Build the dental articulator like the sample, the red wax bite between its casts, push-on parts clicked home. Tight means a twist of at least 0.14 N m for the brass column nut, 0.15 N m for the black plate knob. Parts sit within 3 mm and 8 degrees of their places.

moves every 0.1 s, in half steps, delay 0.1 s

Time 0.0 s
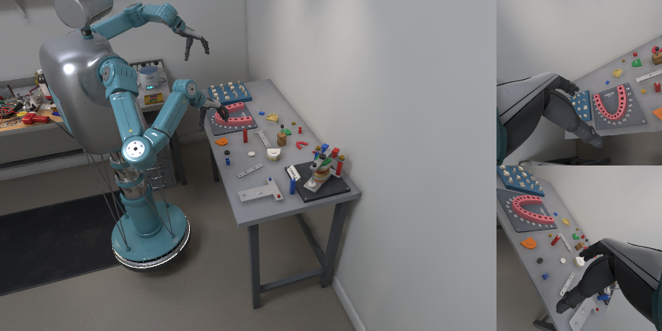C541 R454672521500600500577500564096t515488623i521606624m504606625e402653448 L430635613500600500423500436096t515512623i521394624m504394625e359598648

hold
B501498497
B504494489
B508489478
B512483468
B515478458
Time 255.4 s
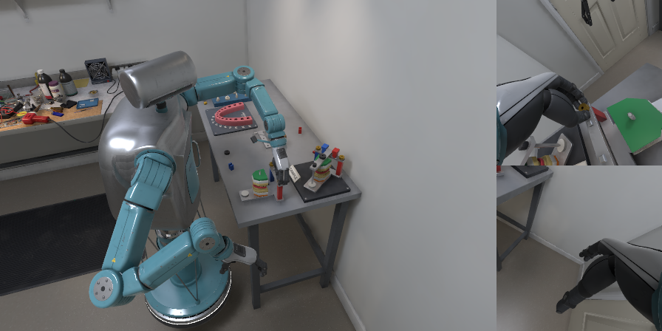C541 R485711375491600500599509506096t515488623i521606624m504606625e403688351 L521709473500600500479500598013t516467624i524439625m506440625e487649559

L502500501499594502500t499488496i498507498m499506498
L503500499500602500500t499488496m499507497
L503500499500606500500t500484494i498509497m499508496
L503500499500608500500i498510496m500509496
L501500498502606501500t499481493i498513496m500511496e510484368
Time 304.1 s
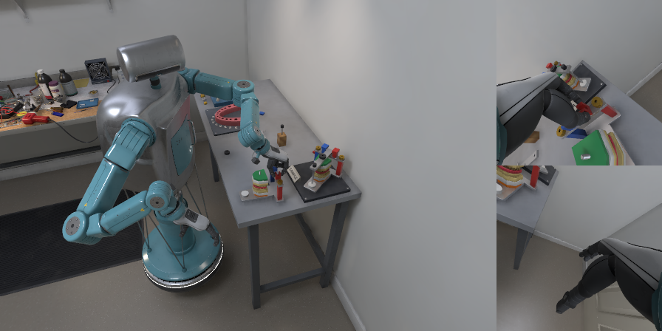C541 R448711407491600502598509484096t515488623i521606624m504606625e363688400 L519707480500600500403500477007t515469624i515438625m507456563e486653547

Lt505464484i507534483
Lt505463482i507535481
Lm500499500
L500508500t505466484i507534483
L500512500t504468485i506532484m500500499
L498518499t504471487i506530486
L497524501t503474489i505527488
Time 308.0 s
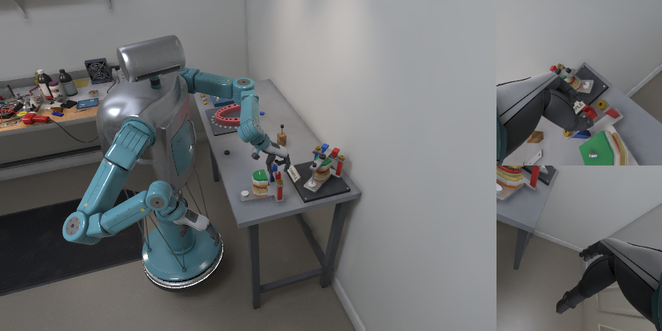C541 R448711407491600502598509484096t515488623i521606624m504606625e363688400 L519702480500600500403500477042t514490626i517413628m505454597e486651547

Lt501522497m501446529
Li504491497m501460508
Lm501482500
Lm501492499
hold
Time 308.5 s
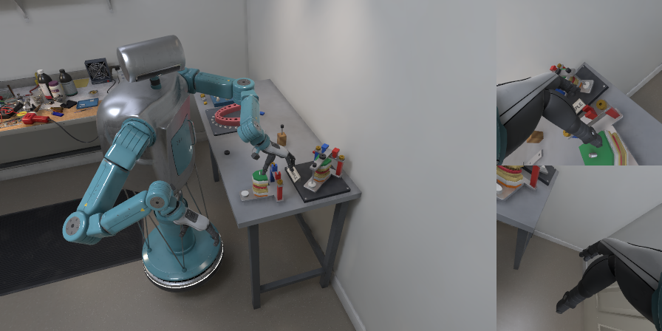C541 R448711407491600502598509484096t515488623i521606624m504606625e363688400 L519702480500600500403500477096t515512623i523398626m506394625e486651547

Lt500494502i500499500m500501500
L497502516t500488501i500505500m500507500
L496506542t500485501i500509500m500512500
L495510574t500489500i500510500m500512500e520500576
L490512600t500490499i500509499m500512500e521500600
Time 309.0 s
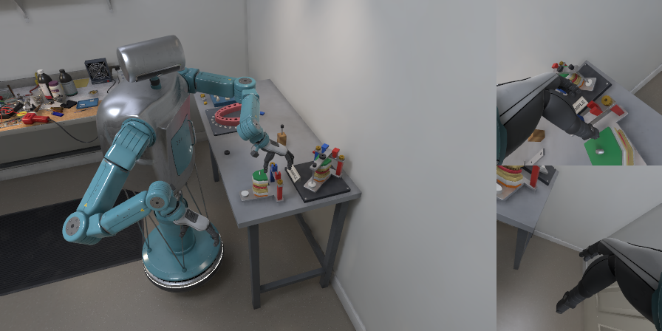C541 R448711406491600502598509484096t515488623i521606624m504606625e363688400 L518703488500600500403500478076t516497625i523407626m506405625e489652556

L487514618500498500500t500488500i500509500m500512500e517504615
L486516626t500487500i500510500m500512500e507508622
L488516627501496503500t500495500i500511500m500512500e496506622
L488516627t500497500i500505500m500505500e486504622
L488516627t500498500i500505500m500505500e475502622
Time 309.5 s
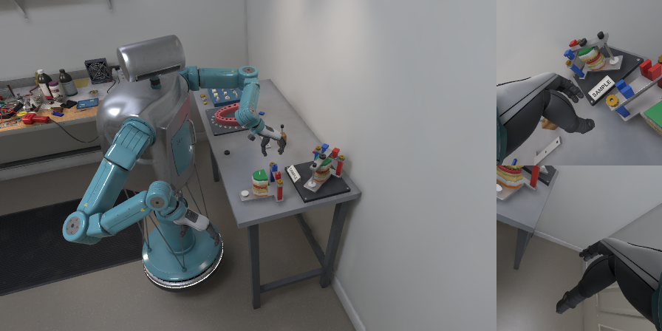C541 R448711407491600502598509484096t515488623i521606624m504606625e363688400 L514707520500600499403500476048t516485624i523422626m506422625e489653588

L488516627500498500500e462502621
L488516627500496500500t500493499i500505499m500505499e450500618
L486516626t499500500i500501500m500501500e439498613
L486516626502498501500t499500500e427496612
L486516626502498501500t500502500e416494608
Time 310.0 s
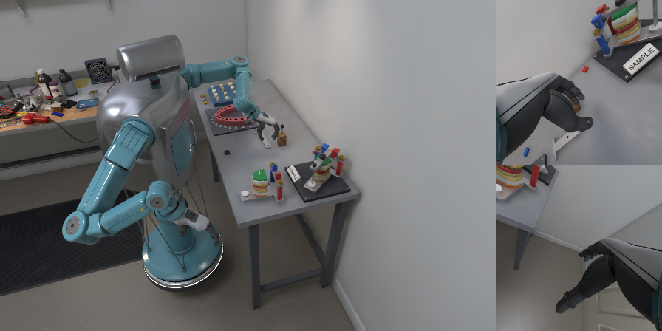C541 R448711407491600502598509484096t515488623i521606624m504606625e363688400 L511711554500600499403500474042t515482624i523425626m506425625e475653620

L488516627502496501500
L489518625
L490540596500498500500
L493568558500498500500
L498576525
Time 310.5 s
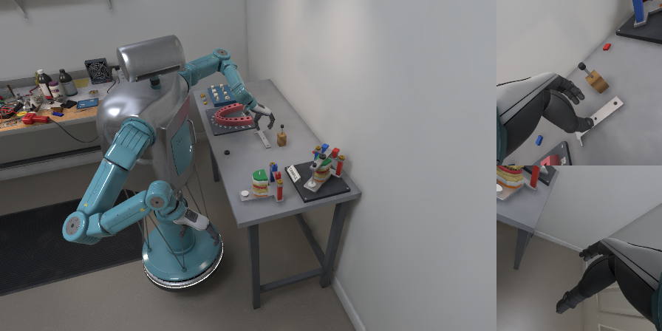C541 R448710407491600502598509484096t515488623i521606624m504606625e363688400 L508721581500600500404500472043t515482624i523425626m506425625e453653638

L501564509
L500538500
hold
L499502497
L500500500
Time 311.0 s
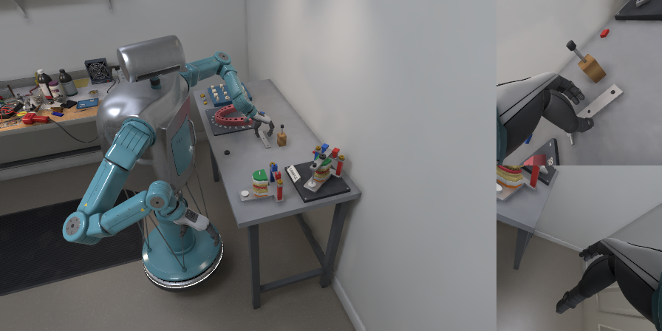C541 R448711407491600502598509484096t515488623i521606624m504606625e363688400 L508730582500600500404500471043t515482624i523425626m506425625e454656637

Lt500498500i500503500m500502500
L500510500t500495500i500506500m500505500
L501522498i500506500
L501526498t500496500i500506500m500505500
L500522500t500496500i500506500m500505500e509500493
L497514501i500506500m500505500e506498496
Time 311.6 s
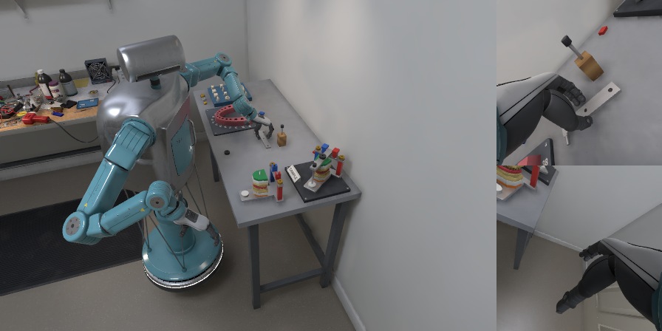C541 R448711407491600502598509484096t515488623i521606624m504606625e363688400 L508734581500600500404500471031t515477624i523432626m506431625e455658636

L500504500t500496500i500506500m500505500
Lt500496500i500501499m500505500
Lt500499500m500505500
Lt500498499i500504499m500501499
Lt500491498i500508499m500503498
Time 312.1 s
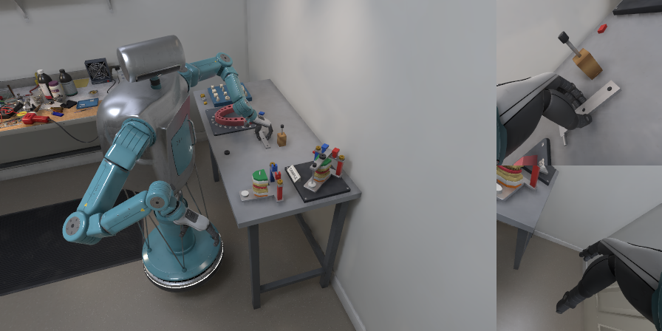C541 R448711407491600502598509484096t515488623i521606624m504606625e363688400 L508735582500600500404500471024t515475624i523436625m506437626e456658636

Lt501484496i499510498m500506497
L500502500t501481495i499510497m500508497
Lt502481495
L500484500i498510497
L499460497500504500500
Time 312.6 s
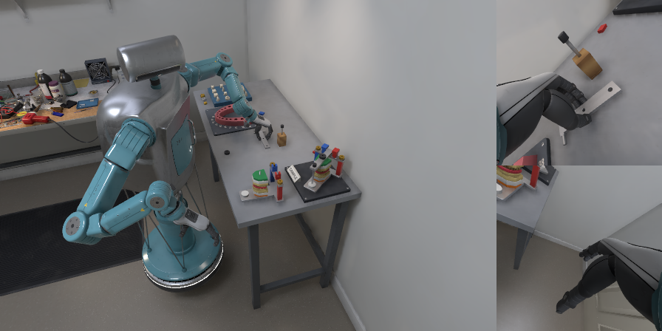C541 R448711407491600502598509484096t515488623i521606624m504606625e363688400 L508735582500600500404500471021t515473624i524438625m507437625e455657636

L500430485500516500500
L497408466500528500500
L497408436500538500500
L496424407500546500500
L493446387500554500500e555482462
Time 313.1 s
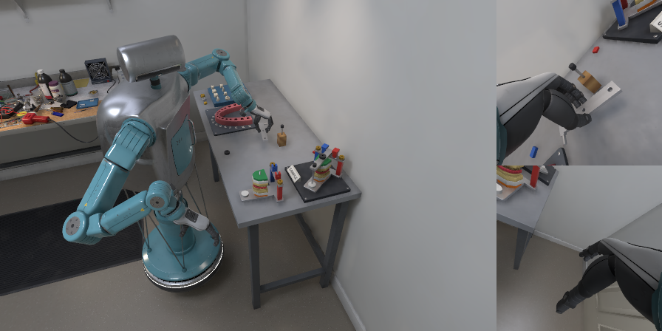C541 R448711407491600502598509484096t515488623i521606624m504606625e363688400 L507715572500600500400500494021t515473624i524438626m507437625e456652636

L492462380500558500500e563484453
L491474377500560500500e564490445
L492480375499564502500e563494438
L493480373497566501500e561488432
L492480375498566499500e559486427
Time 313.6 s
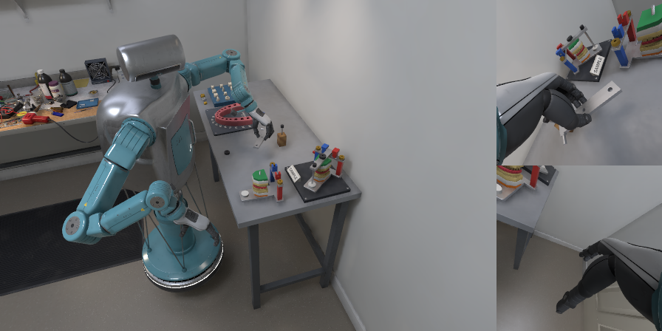C541 R448711407491600501598509484096t515488623i521606624m504606625e363688400 L505707539499600500412499547021t515473624i524438626m507437625e473648621

L492480375498564499500e556484419
L492478375500562500500
L492478375500558500500
L494480376498554499500
L493482378498548499500
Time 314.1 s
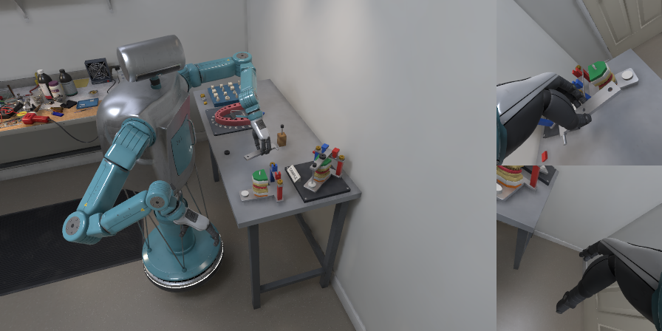C541 R448711407491600501598509484096t515488623i521606624m504606625e363688400 L503701506500600501451499587021t515473624i524438626m507437625e487645597

L492484384498542499500e523492393
L494492406498530499500t503482495i499511497
L497504436498520499500
L499508467
hold
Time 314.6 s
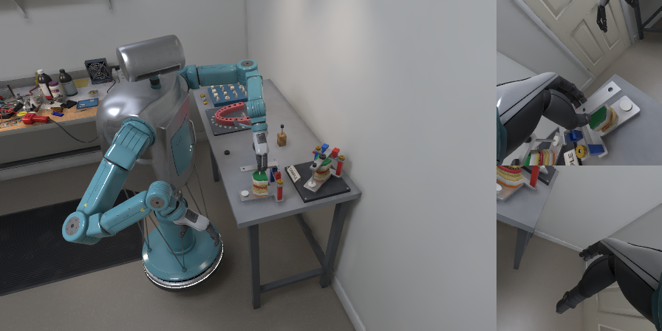C541 R448711406491600502598509484096t515488623i521606624m504606625e363688400 L501700482500600500478500598021t515473624i525438626m507437625e491645577

L500498500500500500500
hold
hold
L501500503500496500500
L501502503499494502500
